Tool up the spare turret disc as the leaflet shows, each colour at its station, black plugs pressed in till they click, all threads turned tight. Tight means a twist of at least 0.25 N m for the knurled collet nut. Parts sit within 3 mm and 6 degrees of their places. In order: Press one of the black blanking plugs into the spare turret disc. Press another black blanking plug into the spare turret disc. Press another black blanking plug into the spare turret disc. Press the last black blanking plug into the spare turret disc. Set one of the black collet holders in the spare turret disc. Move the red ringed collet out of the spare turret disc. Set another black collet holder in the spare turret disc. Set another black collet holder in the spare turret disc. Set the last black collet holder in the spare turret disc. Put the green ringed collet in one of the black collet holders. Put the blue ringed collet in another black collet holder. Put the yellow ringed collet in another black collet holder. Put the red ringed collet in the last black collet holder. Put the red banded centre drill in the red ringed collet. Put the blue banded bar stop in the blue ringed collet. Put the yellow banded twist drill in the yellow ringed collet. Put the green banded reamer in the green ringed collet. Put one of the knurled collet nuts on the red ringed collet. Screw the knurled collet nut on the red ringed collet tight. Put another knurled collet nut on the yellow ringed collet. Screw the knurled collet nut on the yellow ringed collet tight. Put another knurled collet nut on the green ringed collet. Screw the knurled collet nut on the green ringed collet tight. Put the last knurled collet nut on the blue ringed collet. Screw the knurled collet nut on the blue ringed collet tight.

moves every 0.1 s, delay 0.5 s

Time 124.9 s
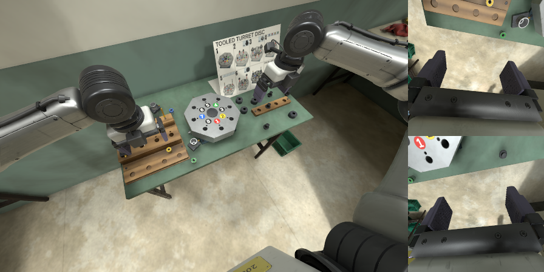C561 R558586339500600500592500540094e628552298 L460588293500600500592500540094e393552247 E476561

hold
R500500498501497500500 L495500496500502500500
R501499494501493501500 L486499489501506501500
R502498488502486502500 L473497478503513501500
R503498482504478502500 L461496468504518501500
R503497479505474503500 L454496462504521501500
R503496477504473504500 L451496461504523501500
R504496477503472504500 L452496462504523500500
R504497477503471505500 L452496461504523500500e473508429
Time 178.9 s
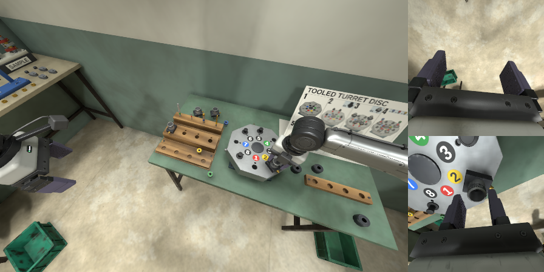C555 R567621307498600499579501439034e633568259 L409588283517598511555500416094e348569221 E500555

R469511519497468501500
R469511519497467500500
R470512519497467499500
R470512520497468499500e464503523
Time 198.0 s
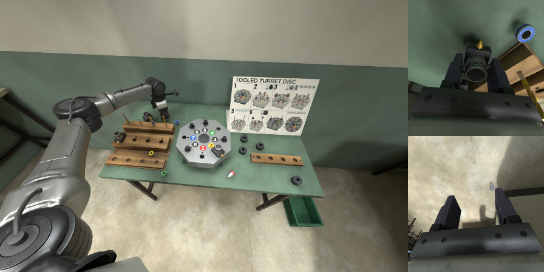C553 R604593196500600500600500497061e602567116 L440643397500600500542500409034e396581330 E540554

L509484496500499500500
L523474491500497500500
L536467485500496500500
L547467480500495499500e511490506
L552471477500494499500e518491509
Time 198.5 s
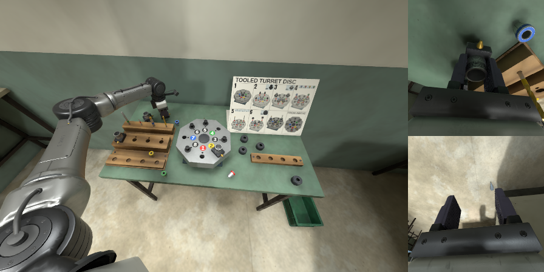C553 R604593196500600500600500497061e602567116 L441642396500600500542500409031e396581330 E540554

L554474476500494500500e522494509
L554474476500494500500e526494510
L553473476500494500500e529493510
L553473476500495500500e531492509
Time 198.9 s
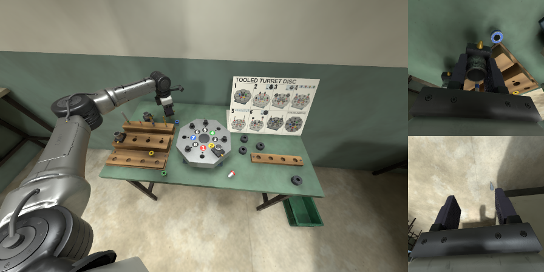C553 R604593196500600500600500497061e602567116 L455630390500600500547500412031e399577331 E540554

L554474476500495499500
L554476476500494499500
L555481476500494500500
L554489477500495500500
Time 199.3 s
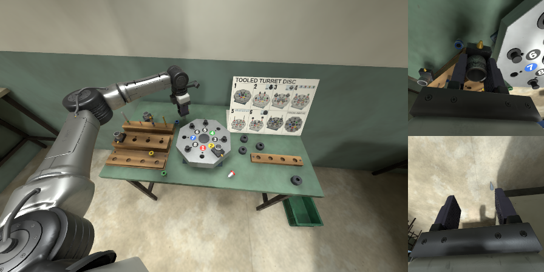C554 R603598194500600500600500496061e600571115 L477624379500600500555501417031e408579335 E540554

L546505480500496500500
L536518484500496500500e529506500
L521522490e516508499
L509516496e506508499
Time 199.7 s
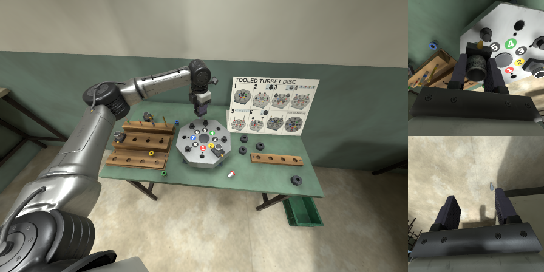C554 R603598194500600500600500496061e600571115 L501614368500600500562500422031e425576338 E540554

L502508500e502502500
hold
hold
hold
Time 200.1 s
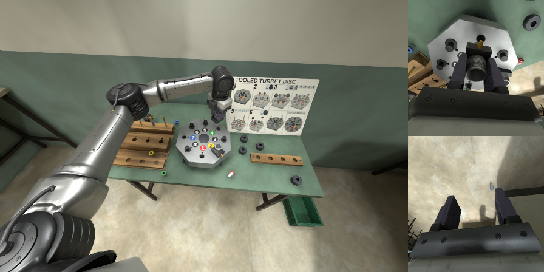C553 R604593195500600500600500497061e602567116 L518616361500600500566501425031e439574339 E540554

L500501501
L500503501
L500505501499500500500
L500506500
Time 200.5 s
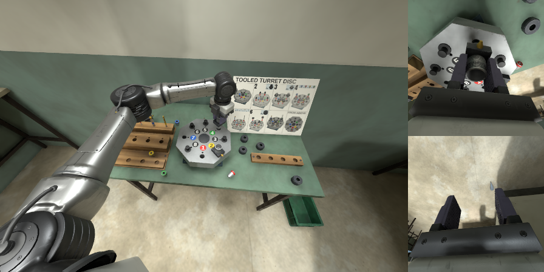C553 R604593196500600500600500497061e602567116 L519618361500600500566500425031e440575339 E540554

L500508500
L500508500
L500510500
L500509500
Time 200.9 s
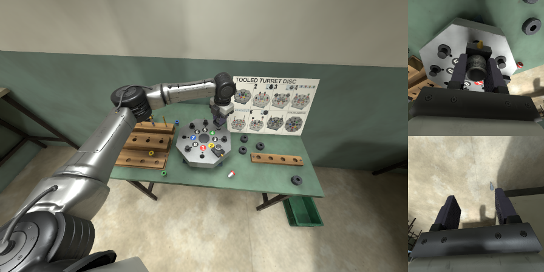C553 R604593196500600500600500497061e602567116 L518620361500600500566500425031e440576339 E540554

L500509501
L500509501
L500508500
L500506500
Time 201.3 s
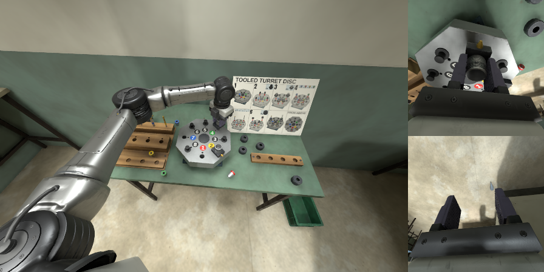C553 R604593196500600500600500497061e602567116 L518624361500600500566500425031e440578339 E540554

hold
hold
hold
L500500501500500500510
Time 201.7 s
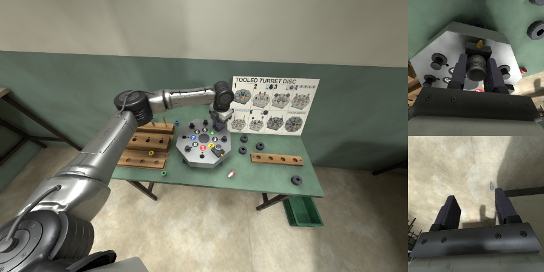C553 R604593196500600500600500497061e602567116 L518629361500600499566500425031e440580339 E540554

hold
hold
hold
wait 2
L500496499
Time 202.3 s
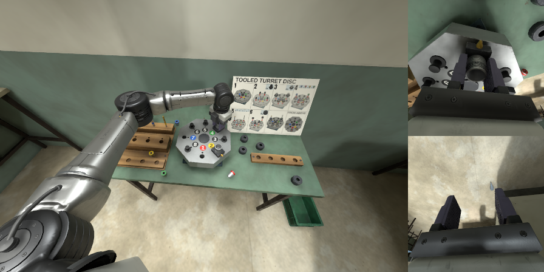C553 R604593196500600500600500497061e602567116 L518629361500600499566500425031e440581339 E540554

L500488499
L497477501500499500507
L491465503500498500500
L479463506500494500500
L464472511500490500500e470485501
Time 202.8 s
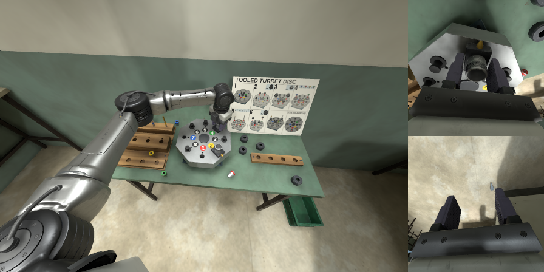C553 R604593196500600500600500497061e602567116 L518629361500600500566500425041e440580339 E540554

L452485514500487500500e458491498
L445498516500485500500e453498495
L443507517500484500500e454501493
L443511517500483500500e454502490
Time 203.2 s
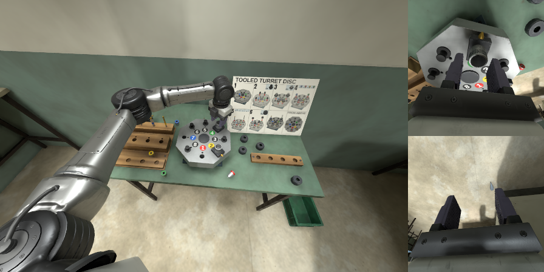C553 R604593196500600500600500496061e602567116 L516618362500600500568500427048e436575339 E540554

L443512516500483500500e456502488
L443511517500484500500
L443511517500484501500
L443511517500484500500
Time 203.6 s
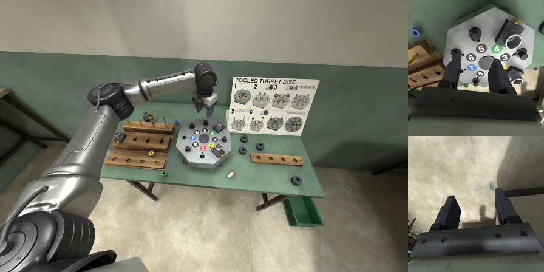C553 R607594193500600500600500498061e606567113 L495613364500600500583500443048e417574332 E540554

L444512517500484500500
L443512517500484500500
L443511517500484500500
L443511517500484500500
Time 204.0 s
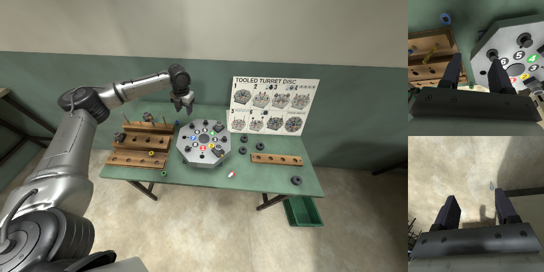C554 R603598194500600500600500496061e600571115 L469622375500600500593500464048e397578331 E540554

L445512517500485500500
L448514515500485501500
L458515512500487501500
L473514508500492500500
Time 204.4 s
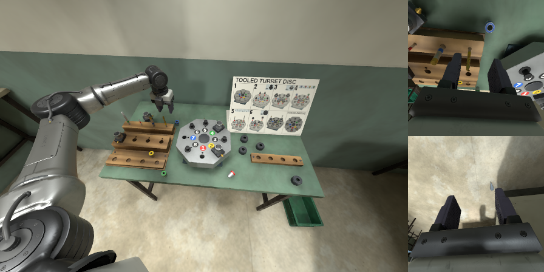C554 R603598194500600500600500496061e600571115 L444627382500600500599500488048e384578324 E540554

L487511504501496500500
L496505501
L499501500
hold
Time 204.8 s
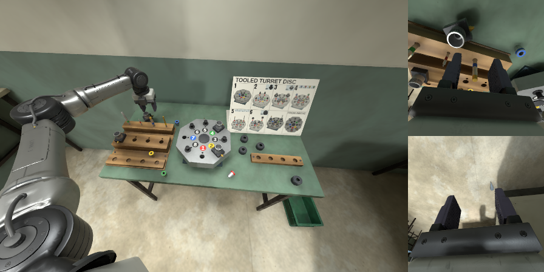C554 R603598194500600500600500496061e600571115 L420633389500600500599500511048e378579320 E540554

hold
L500506500
L500514500
L500520500
